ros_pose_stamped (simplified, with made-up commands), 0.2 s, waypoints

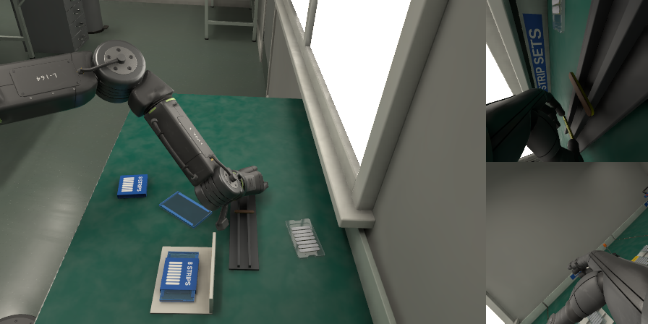R 486 -30 322, -15 98 -10, 98 16 8, 81, tips 13 -10 103, 18 89 104, 3 90 105, -11 90 102, -24 88 86. L 186 743 13, -72 25 -64, -33 -94 0, 25, tips 13 -13 90, 13 -66 91, 5 -36 62, -8 -34 55, -18 -33 49. Base. Camera 740 303 630, -63 49 -61, 58 81 5
right_pose: {position: {x: 0.4859, y: -0.0299, z: 0.3216}, orientation: {x: -0.460, y: -0.582, z: -0.455, w: 0.492}}
right_gripper: {position: 0.0806}
right_thumb: {thumb_x: 0.0125, thumb_y: -0.0103, thumb_z: 0.1033}
right_index: {index_x: 0.0178, index_y: 0.0890, index_z: 0.1043}
right_middle: {middle_x: 0.0033, middle_y: 0.0896, middle_z: 0.1053}
right_ring: {ring_x: -0.0106, ring_y: 0.0899, ring_z: 0.1022}
right_little: {little_x: -0.0236, little_y: 0.0879, little_z: 0.0858}
left_pose: {position: {x: 0.1860, y: 0.7434, z: 0.0129}, orientation: {x: -0.894, y: 0.152, z: 0.416, w: 0.070}}
left_gripper: {position: 0.0249}
left_thumb: {thumb_x: 0.0131, thumb_y: -0.0134, thumb_z: 0.0904}
left_index: {index_x: 0.0132, index_y: -0.0656, index_z: 0.0912}
left_middle: {middle_x: 0.0053, middle_y: -0.0363, middle_z: 0.0619}
left_ring: {ring_x: -0.0081, ring_y: -0.0339, ring_z: 0.0548}
left_little: {little_x: -0.0179, little_y: -0.0327, little_z: 0.0493}
base: {forward: 0.0000, left: 0.0000, turn_left: 0.000}

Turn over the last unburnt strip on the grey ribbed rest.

right_pose: {position: {x: 0.4856, y: -0.0301, z: 0.3217}, orientation: {x: -0.459, y: -0.582, z: -0.456, w: 0.492}}
left_pose: {position: {x: 0.1861, y: 0.7432, z: 0.0133}, orientation: {x: -0.898, y: 0.149, z: 0.409, w: 0.068}}
left_gripper: {position: 0.0216}
left_thumb: {thumb_x: 0.0139, thumb_y: -0.0146, thumb_z: 0.0908}
left_index: {index_x: 0.0132, index_y: -0.0628, index_z: 0.0904}
left_middle: {middle_x: 0.0053, middle_y: -0.0363, middle_z: 0.0589}
left_ring: {ring_x: -0.0081, ring_y: -0.0335, ring_z: 0.0528}
left_little: {little_x: -0.0173, little_y: -0.0331, little_z: 0.0483}
base: {forward: -0.0006, left: 0.0001, turn_left: 0.000}
